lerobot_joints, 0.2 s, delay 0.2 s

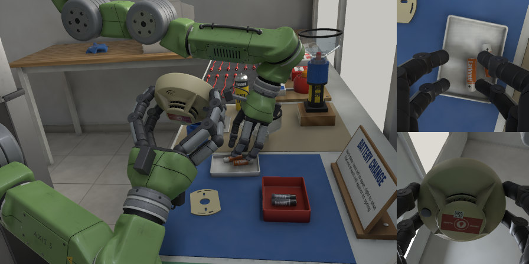R joints 14 23 -1 59 -105 132 -51, 537 -100 283, 4 82 57, -100 6 -2, 84, tips 20 -51 146, 18 49 147, -18 49 147, -18 -52 147. L joints 2 28 45 10 57 -132 -18, 543 174 59, -36 -16 -92, -42 91 0, 30, tips 18 23 147, 18 -23 146, -18 -23 146, -18 23 147. Torso joints 740. Base. Camera 747 -548 465, -36 83 -43, 93 36 -9
{"right_j1.pos": 13.7, "right_j2.pos": 23.1, "right_j3.pos": -1.4, "right_j4.pos": 59.0, "right_j5.pos": -104.6, "right_j6.pos": 131.7, "right_j7.pos": -51.2, "right_grip.pos": 66, "right_thumb_x.pos": 19.5, "right_thumb_y.pos": -50.9, "right_thumb_z.pos": 146.5, "right_index_x.pos": 18.4, "right_index_y.pos": 48.7, "right_index_z.pos": 146.5, "right_middle_x.pos": -18.4, "right_middle_y.pos": 49.5, "right_middle_z.pos": 146.8, "right_ring_x.pos": -18.4, "right_ring_y.pos": -52.2, "right_ring_z.pos": 146.5, "left_j1.pos": 1.8, "left_j2.pos": 28.0, "left_j3.pos": 45.3, "left_j4.pos": 10.2, "left_j5.pos": 57.2, "left_j6.pos": -132.0, "left_j7.pos": -18.2, "left_grip.pos": 24, "left_thumb_x.pos": 18.4, "left_thumb_y.pos": 22.8, "left_thumb_z.pos": 146.8, "left_index_x.pos": 18.4, "left_index_y.pos": -23.0, "left_index_z.pos": 146.5, "left_middle_x.pos": -18.4, "left_middle_y.pos": -23.0, "left_middle_z.pos": 146.4, "left_ring_x.pos": -18.4, "left_ring_y.pos": 22.9, "left_ring_z.pos": 146.9, "t1.pos": 740.5, "forward.pos": 0.0, "left.pos": 0.0, "turn_left.pos": 0.0}

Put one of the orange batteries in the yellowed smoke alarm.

{"right_j1.pos": 13.7, "right_j2.pos": 23.2, "right_j3.pos": -1.4, "right_j4.pos": 58.9, "right_j5.pos": -104.6, "right_j6.pos": 131.8, "right_j7.pos": -51.3, "right_grip.pos": 55, "right_thumb_x.pos": 18.5, "right_thumb_y.pos": -14.6, "right_thumb_z.pos": 141.0, "right_index_x.pos": 16.4, "right_index_y.pos": -1.4, "right_index_z.pos": 132.5, "right_middle_x.pos": -20.4, "right_middle_y.pos": -1.5, "right_middle_z.pos": 132.8, "right_ring_x.pos": -20.4, "right_ring_y.pos": 4.8, "right_ring_z.pos": 132.6, "left_j1.pos": 1.7, "left_j2.pos": 28.6, "left_j3.pos": 44.1, "left_j4.pos": 10.5, "left_j5.pos": 56.8, "left_j6.pos": -131.7, "left_j7.pos": -18.9, "left_grip.pos": 20, "left_thumb_x.pos": 18.4, "left_thumb_y.pos": 19.9, "left_thumb_z.pos": 146.8, "left_index_x.pos": 18.4, "left_index_y.pos": -20.0, "left_index_z.pos": 146.5, "left_middle_x.pos": -18.4, "left_middle_y.pos": -21.0, "left_middle_z.pos": 146.4, "left_ring_x.pos": -18.4, "left_ring_y.pos": 19.9, "left_ring_z.pos": 146.9, "t1.pos": 740.5, "forward.pos": 0.0, "left.pos": 0.0, "turn_left.pos": 0.0}
